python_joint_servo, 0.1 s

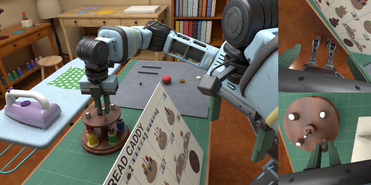R joints -32 132 74 86 107 -96 -26, 555 -324 165, 0 -1 -100, -89 46 -1, 17. L joints 144 18 -64 102 -59 115 -83, 362 53 299, 0 0 -100, 0 -100 0, 110. Torso joints 355. Base. Camera 618 301 592, -25 -82 -52, -94 33 -7
right.servo_j([-0.552, 2.299, 1.289, 1.508, 1.873, -1.676, -0.462])
right.gripper.move(0.017)
left.servo_j([2.507, 0.309, -1.121, 1.784, -1.028, 2.000, -1.455])
left.gripper.move(0.110)
torso.move(0.355)
base.move(0.000, 0.000, 0.000)

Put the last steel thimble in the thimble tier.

right.servo_j([-0.555, 2.296, 1.287, 1.515, 1.869, -1.669, -0.459])
right.gripper.move(0.015)
